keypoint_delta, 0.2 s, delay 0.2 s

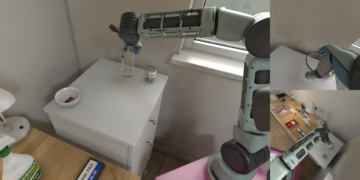R -21 422 753, -30 94 17, 51 1 86, 57, tips 13 5 105, 18 74 106, 3 75 105, -11 70 102, -23 71 92. Camera 1465, 2 66 75, 100 -4 0

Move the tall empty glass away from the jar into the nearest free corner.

R426500562506500512491500487t501522497i499488500m501494499r500497500l500500500
